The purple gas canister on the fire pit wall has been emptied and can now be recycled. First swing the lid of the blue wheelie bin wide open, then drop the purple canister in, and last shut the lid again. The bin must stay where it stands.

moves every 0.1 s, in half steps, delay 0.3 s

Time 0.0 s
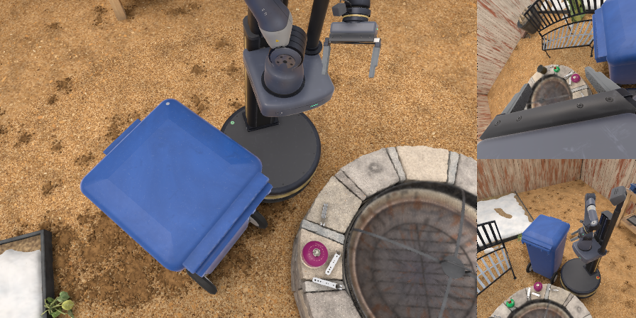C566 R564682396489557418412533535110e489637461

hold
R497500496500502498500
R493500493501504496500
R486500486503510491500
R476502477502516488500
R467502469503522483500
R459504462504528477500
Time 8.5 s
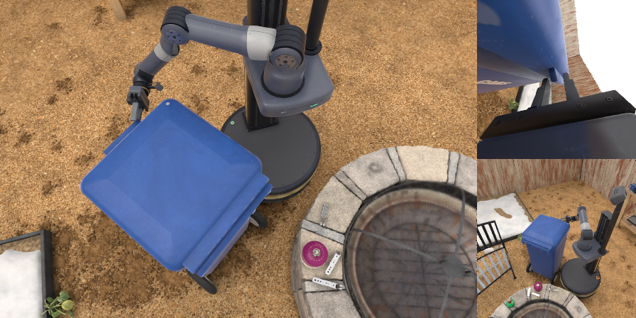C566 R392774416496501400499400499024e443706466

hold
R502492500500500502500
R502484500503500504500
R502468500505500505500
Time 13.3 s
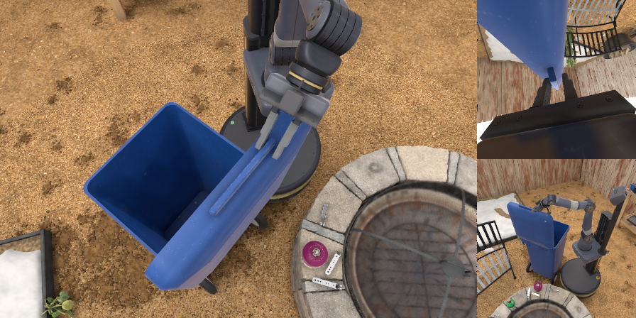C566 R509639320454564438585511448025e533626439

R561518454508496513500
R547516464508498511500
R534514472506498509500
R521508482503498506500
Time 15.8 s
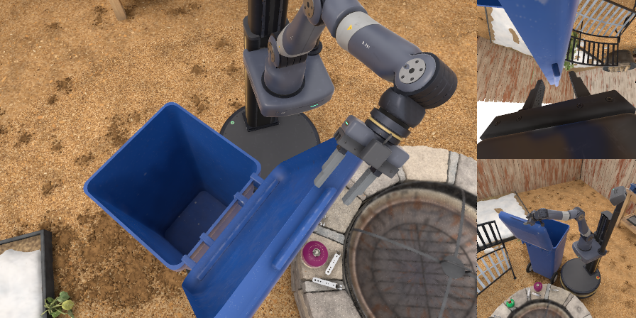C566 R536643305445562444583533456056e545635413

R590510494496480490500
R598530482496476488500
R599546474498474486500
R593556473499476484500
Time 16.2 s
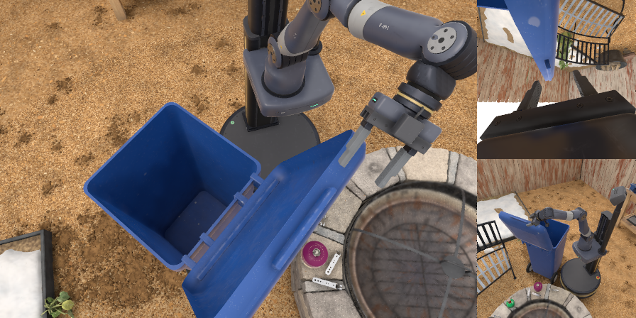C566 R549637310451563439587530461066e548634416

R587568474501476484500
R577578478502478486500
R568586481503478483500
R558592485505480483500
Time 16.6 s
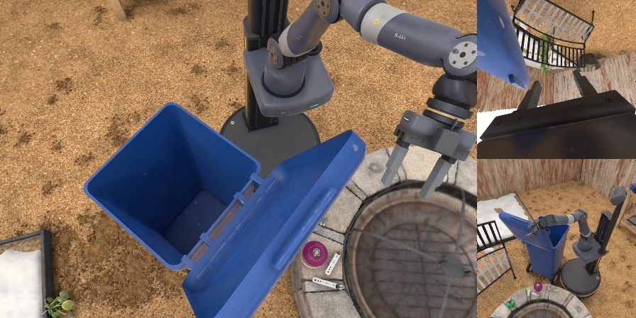C566 R570646304469565431595520477066e552636415

R551596490505480483500
R545598493506482485500
R540600498506484485500
R535602501506484485500
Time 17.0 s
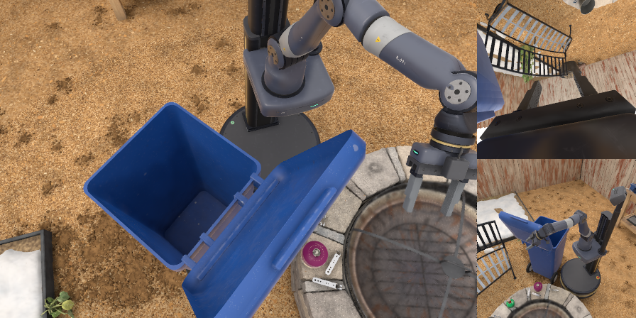C566 R586665299488570429599509493066e553637414

R529602503505486483500
R525604506506488485500
R521604507506488487500
R516606510504490487500
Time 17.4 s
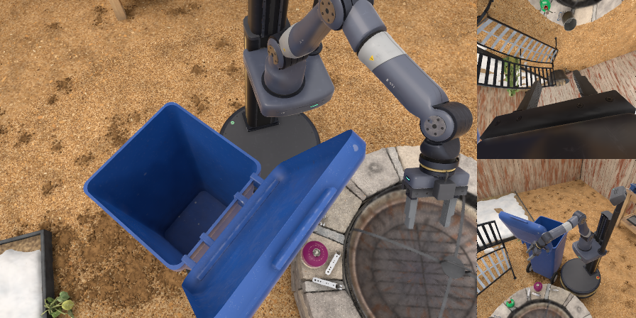C566 R596687297505573432600498506066e554638412

R510608511502490488500
R506606511500492490500
R500604510500496490500
R494606513499498492500
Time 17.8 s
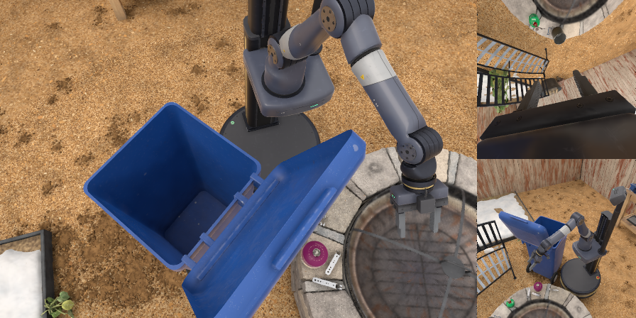C566 R601711298519574435598487514066e555640408

R488606512497498494500
R484604513495498497500
R480602511493500497500
R476604512493500497500
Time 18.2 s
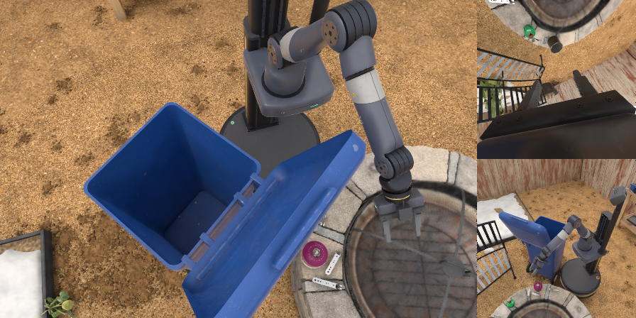C566 R602734300527572436596480518066e557645401

R474604512496500499500
R474600514496500499500
R472602515494502499500
R468602515494502499500
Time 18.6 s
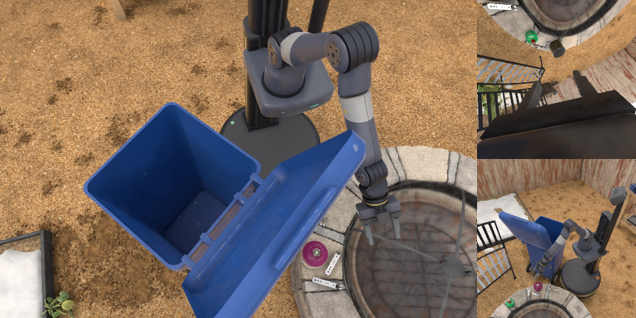C566 R598758303529569434596479520066e559653392

R468600517496504499500
R469602519496506501500
R468600517496510503500
R468600517497512505500
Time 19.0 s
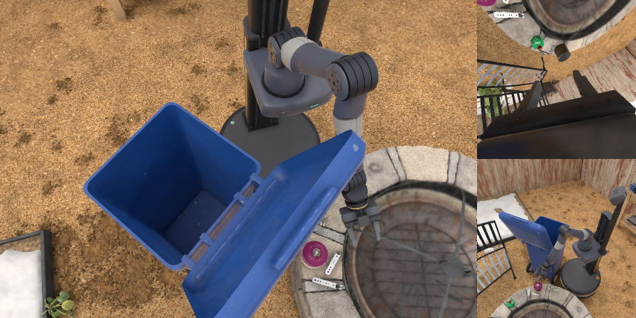C566 R593780305529566431596479520066e561666382

R467604519497514509500
R469602521497516509500
R469600523498518511500
R467602523498520512500
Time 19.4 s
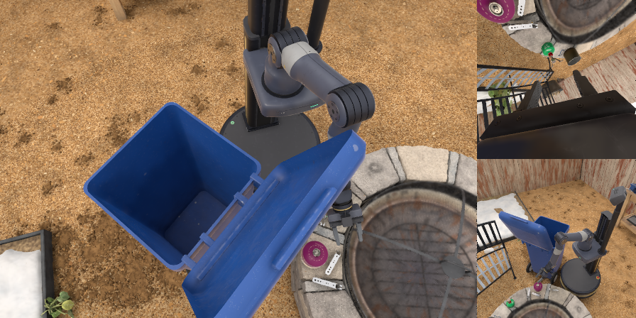C566 R586803309523565428597481514066e564684373

R468600525498520512500
R468600527498520512500
R468592527498520512500
R474578524498518511500
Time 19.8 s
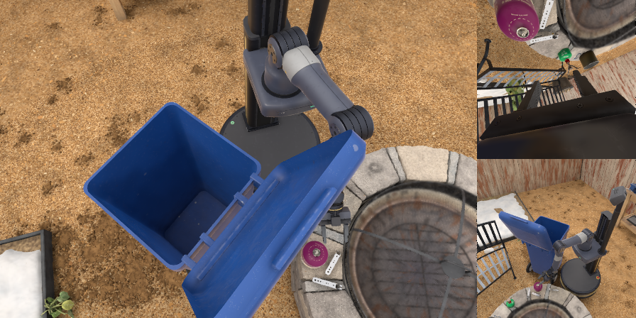C566 R579826314509565424599488501066e569705369

R479560520497514509500
R484540515499510506500
R491520509500506502500
hold
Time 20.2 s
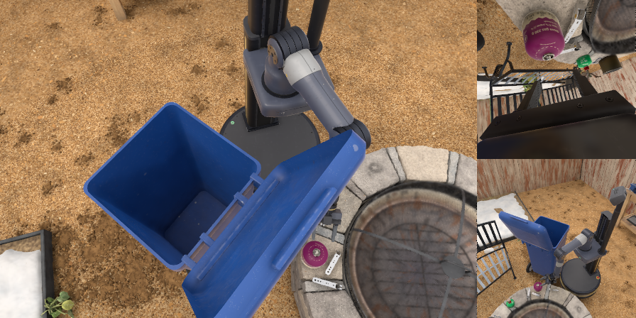C566 R573847319492564423599497487066e574725371

R498500502
R498498500500500500500
hold
hold
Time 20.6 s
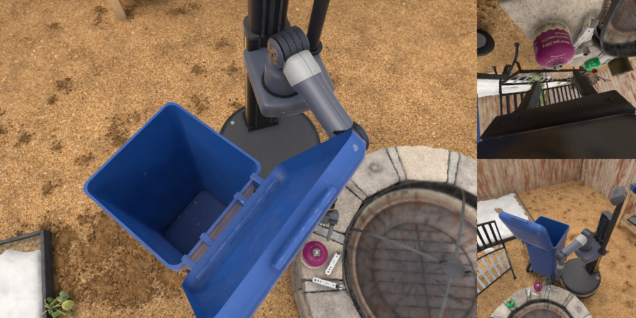C566 R571853321486563424598500482066e576732373

R500498502
hold
R500498500
R502498500
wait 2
R499500496
R499504492
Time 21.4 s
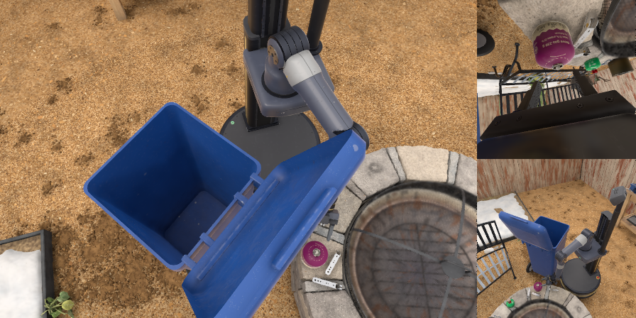C566 R571853321486563424598500482066e576732373

R498510486
R499514478500500500493
R497518470
R497522466500500500490
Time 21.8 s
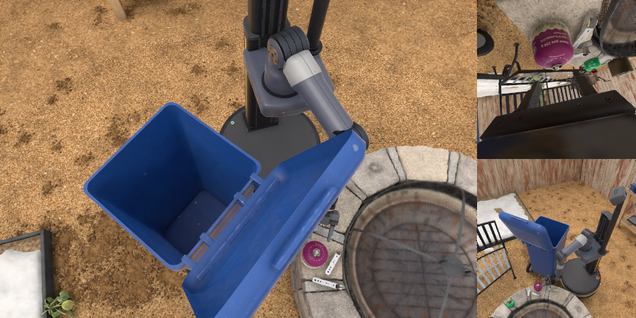C566 R572853320486563424598500482066e576732373

R496524464
R495526468
R496520474
R497514480
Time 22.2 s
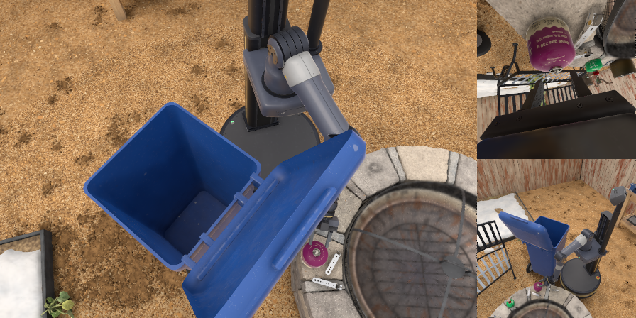C566 R571857314486563424598500482053e573737373

R498510486
R499506492
R498502498
hold
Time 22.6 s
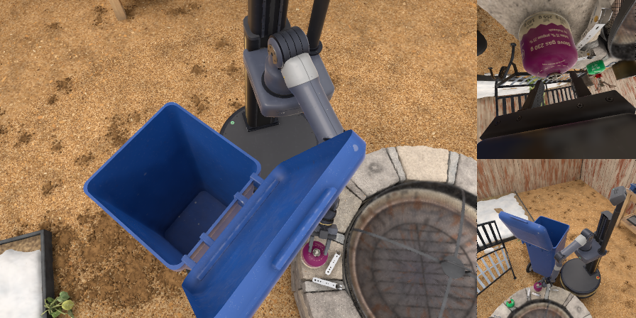C566 R570862308486563424598500482053e569744373

hold
R500498500500500500460
R500498500500500500460
R500498502500500500460
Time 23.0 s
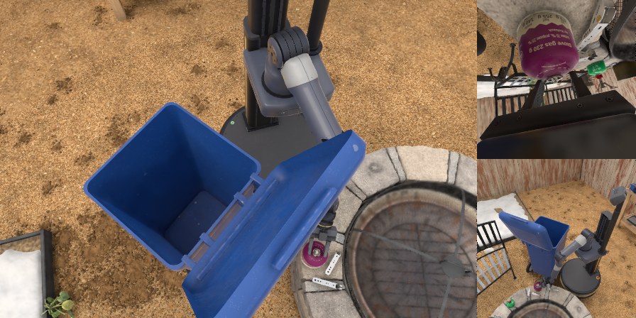C566 R570863307486563424598500482053e569745373

R498498502500500500460
R498498500500500500464
R498500500
hold
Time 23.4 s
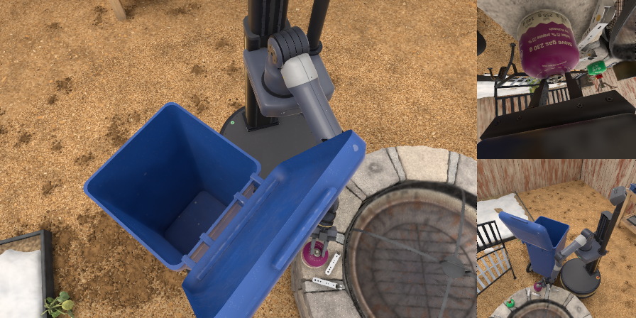C566 R570863307486563424598500482033e569745373

hold
R498492500
R498482500
R500462500
R500444502
R503426506500500500500
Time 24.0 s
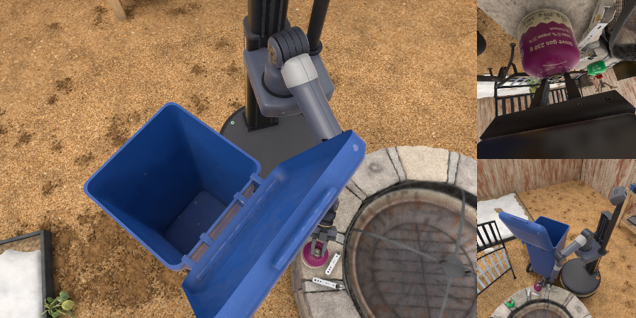C566 R570863307486563424598500482032e569745373

R507412509502498502500
R511398518507494503500
R515390528509494505500
R516386534509492505500
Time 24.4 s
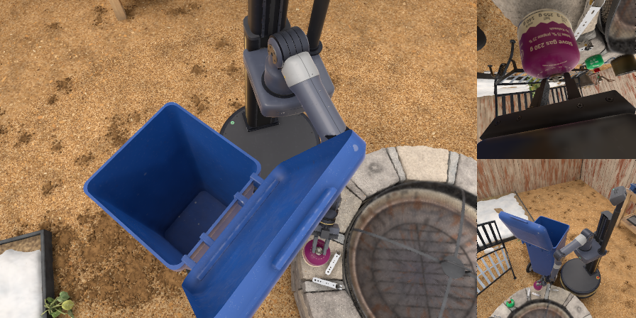C566 R570852307486564424598500482032e570733370

R516386538509490503500
R513388541509490503500
R511388543509490503500
R507390545511488502500
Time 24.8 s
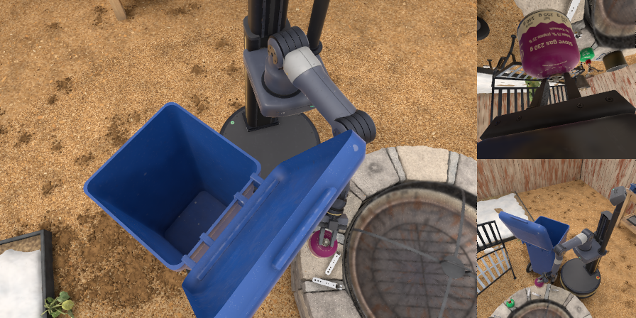C566 R574828313488568427599504487032e573706371

R506390550511488502500
R504390552508486501500
R501392557508486499500
R497396559510484498500
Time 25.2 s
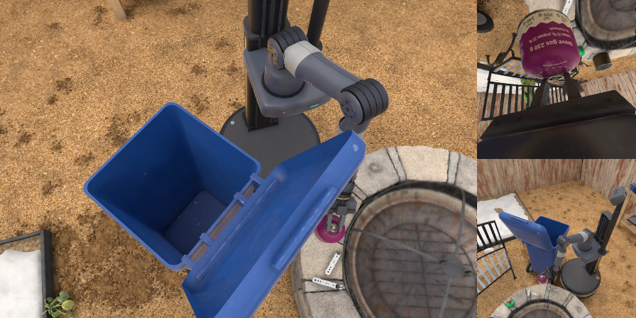C566 R576805322493572431600506496032e572680379

R493396560510482496500
R488398563507482495500
R484402565507482495500
R479404570507480495500
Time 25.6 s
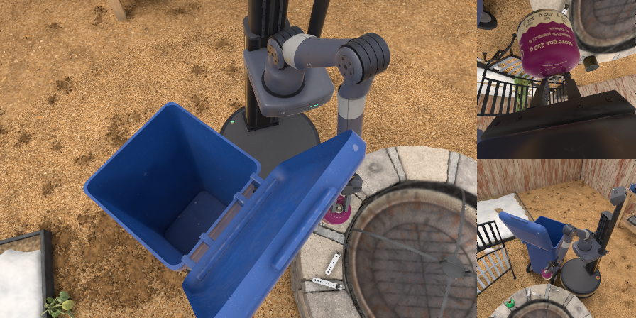C566 R577781334500577436600506507032e565656393

R475408571507478493500
R467412572506478489500
R461418573506478489500
R454428570504478489500
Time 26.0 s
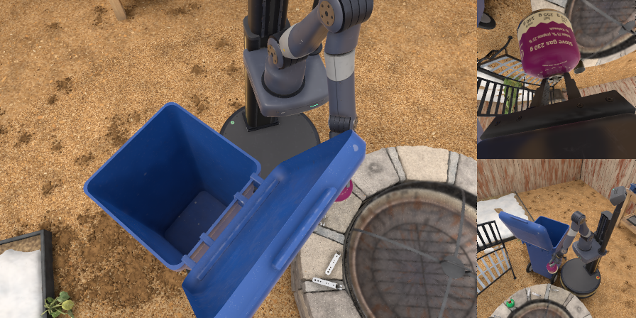C566 R574760349512580441598502521032e552636414

R446432569504480489500
R441442562502482488500
R438454556500486490500
R435462549501490492500
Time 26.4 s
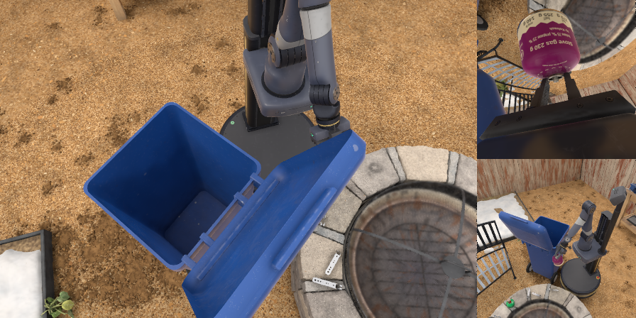C566 R566743365527581448593493537032e536626442

R432470543501494494500
R427476536501498496500
R420480529502504498500
R406482519502512502500
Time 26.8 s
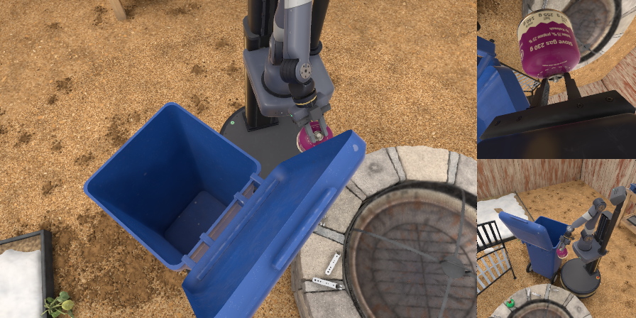C566 R552732378539579452587485547032e533627466

R394484511503518504500
R388482496501528508500
R386480484498536512500
R395480476498538514500
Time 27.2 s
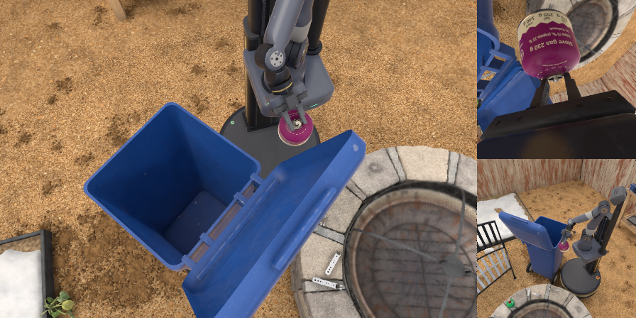C566 R535728385539579452588483544032e542628471

R403480473500540514500
R406482470500540514500
R410486472500540514500
R410490472500540514500
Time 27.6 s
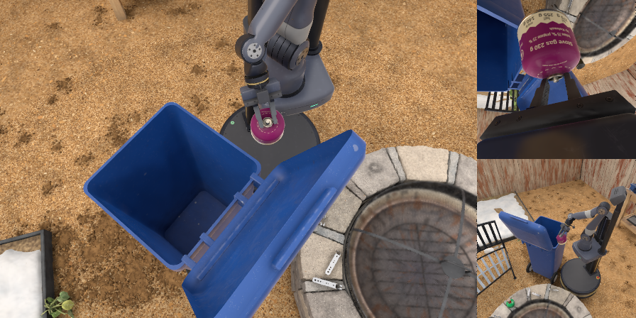C566 R512724384521581445597490522032e546628467

R413496473500540514500
R411504474498540512500
R407512474496540511500
R405522475494542511500
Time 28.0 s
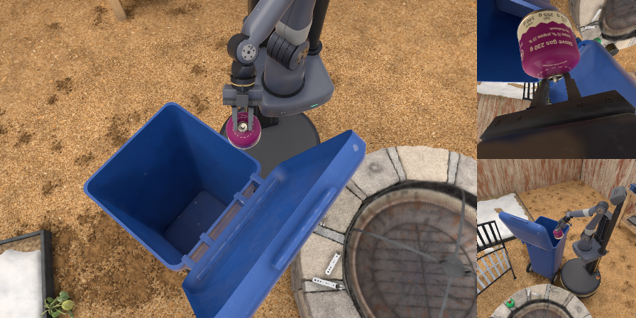C566 R493721379495582443600501493032e543627464

R405532475491542509500
R405542477487540508500
R405550479485540506500
R406562483485540506500
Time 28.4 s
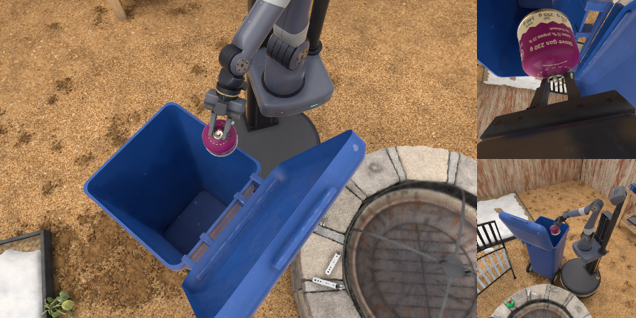C566 R473724374472579446593508463032e535626455

R407572487485538506500
R409580490485536506500
R418586493485532504500
R431588497486524504500
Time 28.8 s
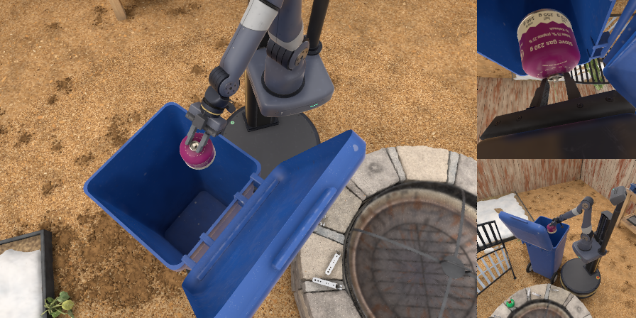C566 R454735369452572450577507437032e519628438

R447584500490518504500
R470572501494510501500
R488560502
R498542502
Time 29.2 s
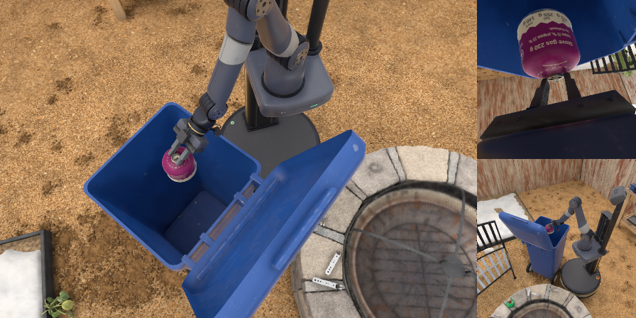C566 R436753368439565455561502421032e498639419

R500526502
R502512502
hold
hold
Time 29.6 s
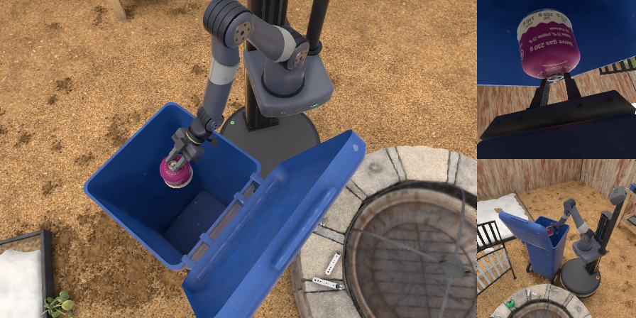C566 R432766368437563456558500418032e488649411

R500498500
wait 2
R500490500498500500534
R502476500498500500533
R509458494498496500500
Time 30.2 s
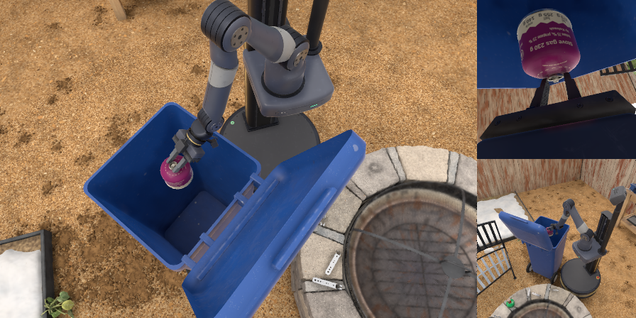C566 R432768368437563456558500418032e487650410

R518442485498492500517
R532426473496488501500
R544416461494484499500
R551412453493482497500
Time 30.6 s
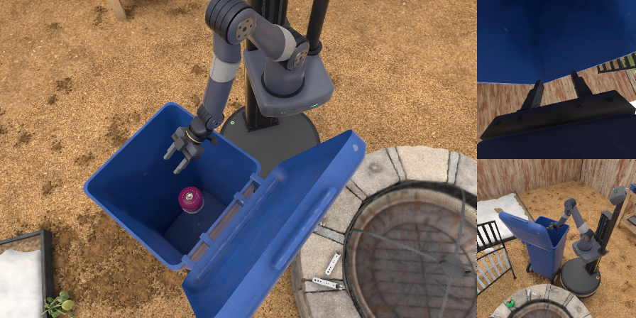C566 R433761367437563454559499419060e490647413

R553414451495482497500
R555414451495484497500
R557414450497484496497
R555414451497484496500
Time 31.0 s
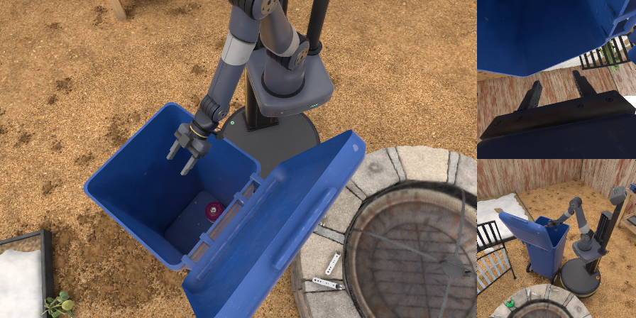C566 R442744358444561444568496427064e503636421

R555414453497484496500
R552422457497486496500
R549428462500488498500
R547428464500488498500
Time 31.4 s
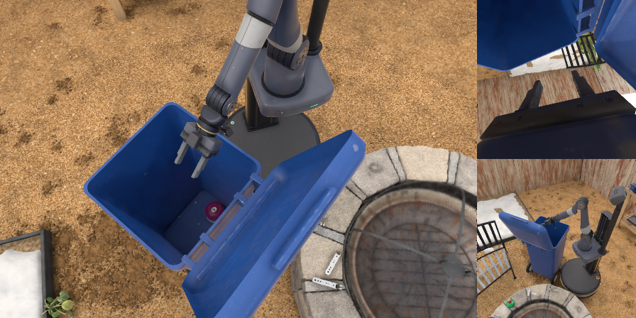C566 R454725348452561437576493435061e516630431

R551420464500486498500
R555412461498484498500
R555410463500484498500
R557408465500484500497
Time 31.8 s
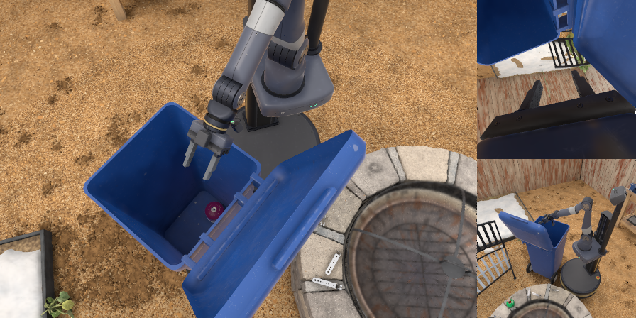C566 R464709340459562433581491443061e524627439

R556408469500486500497
R556408471500486502500
R556406471501486504500
R554410473503488504500
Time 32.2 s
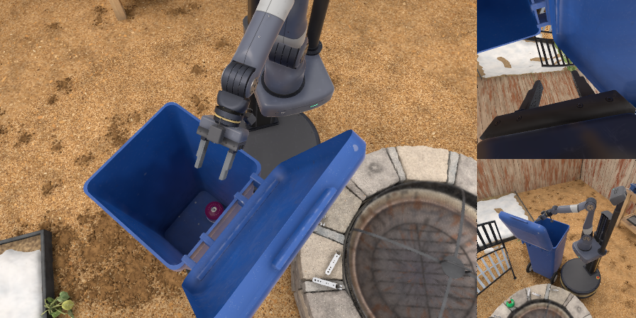C566 R476689332468562429587491452058e529626445

R555408477503490504500
R555410479503490506500
R558412481503492508500
R562414482503494508500
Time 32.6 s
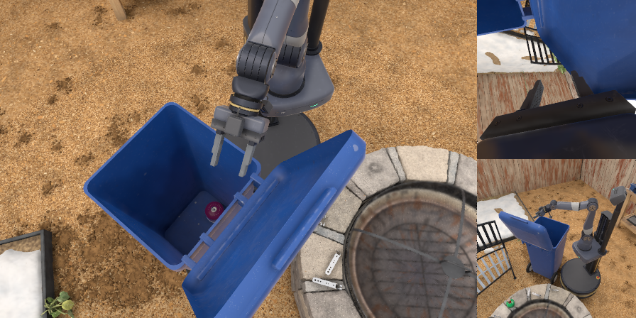C566 R489668326473563427592494460058e531626448

R568414483503496508500
R570420483506498509497
R574428484506498511500
R581438485506502515500
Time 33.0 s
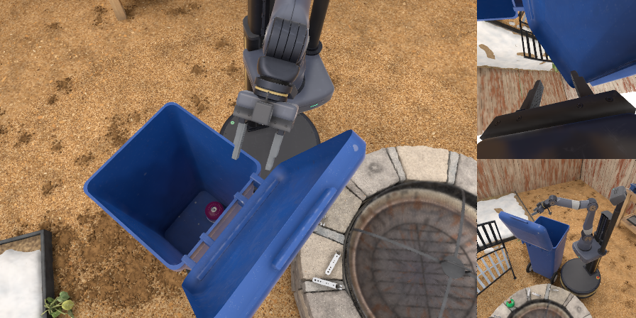C566 R502649321473563427594500465058e531626447

R589448484507504517500
R594464481509508517500
R594486479511510518500
R586506478511512520497
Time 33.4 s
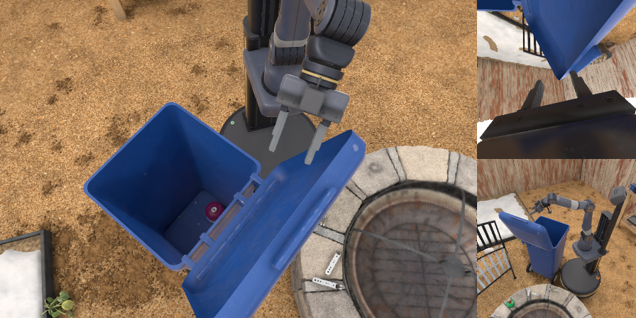C566 R519634318466564431593511464055e533627438

R566522479509512519500
R546526483506510515500
R526520488506506509500
R512512496503504506500
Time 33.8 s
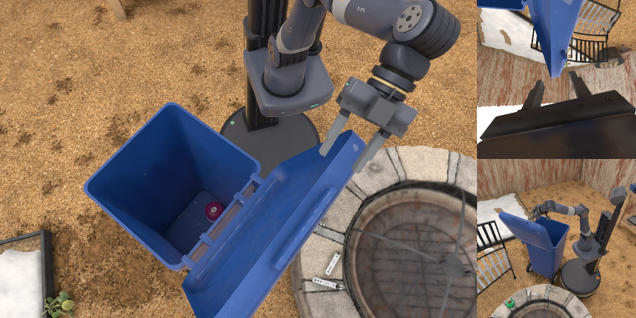C566 R538632313452563439587527459052e542631422

R502506500
hold
R498498500
hold
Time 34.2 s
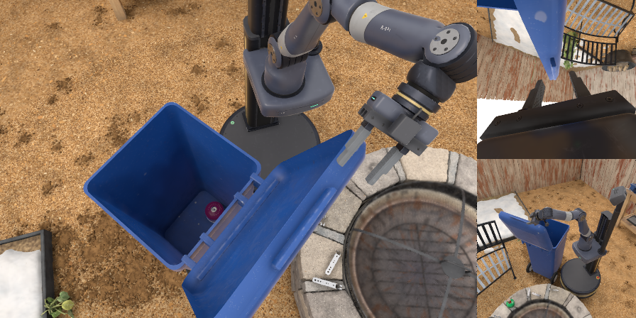C566 R544636310445562444583534455052e548635414

hold
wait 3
R494500503
hold
hold
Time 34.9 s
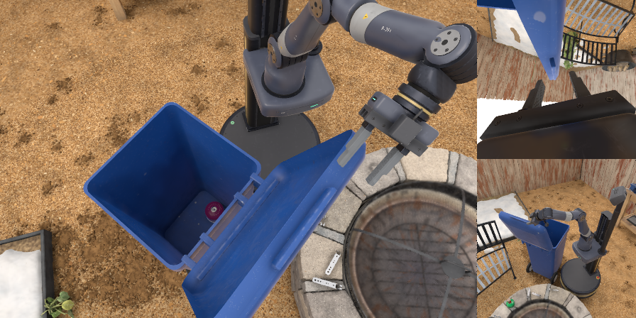C566 R544636310445562444583534456052e548635414

R498498500
hold
hold
R494502499
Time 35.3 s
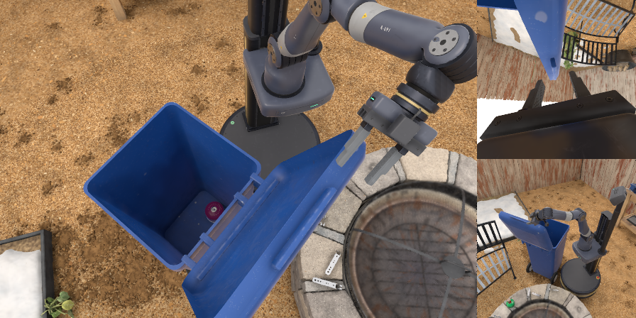C566 R544636310445562444583534456052e548635414

R489504496
R482510489
R475518484500500500495
R468526477
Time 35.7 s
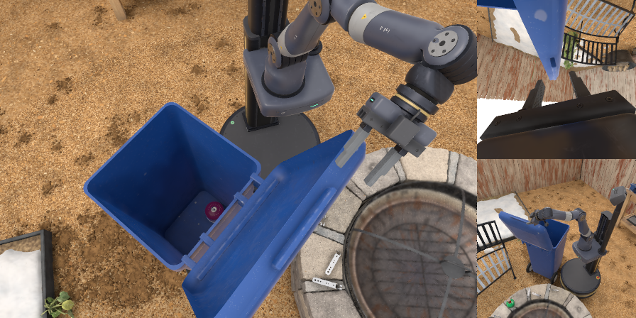C566 R543636310445562444583534456052e548635414

R465530471500500498490
R467530473
R474524478500500500485
R484516486
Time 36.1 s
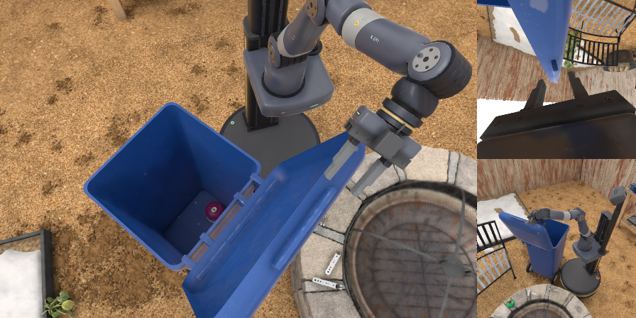C566 R537641305445562444583534456043e546635413

R491508491
R493502497
hold
hold
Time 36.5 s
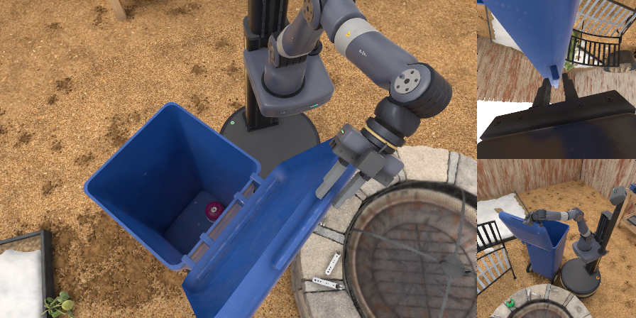C566 R533646301445562444583534456026e544636411

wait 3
R500500502
hold
hold
R498498502
